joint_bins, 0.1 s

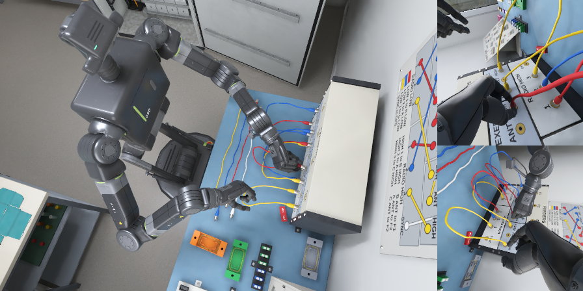R joints 24 43 -14 125 46 -68 -50, 493 -233 237, 73 -23 -64, 31 95 0, 12, tips 15 28 124, 15 66 125, 7 43 74, -10 40 66, -21 39 60. L joints 45 9 -48 85 22 -42 -55, 625 -47 184, 89 5 -44, -6 100 -1, 1, tips 13 -35 124, 16 -58 125, 7 -45 63, -10 -43 56, -22 -42 51. Torso joints 387. Base. Camera 529 -346 1150, -21 29 -93, 95 29 -12

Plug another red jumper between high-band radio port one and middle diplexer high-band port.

128 128 128 128 128 128 128 32 128 128 128 128 128 128 128 128 128 128 128 128 128 128 128 128 127 128 126 125 129 129 0 129 121 122 129 135 122 128 128 128 128 128 128 128 128 128 128 128 128 128
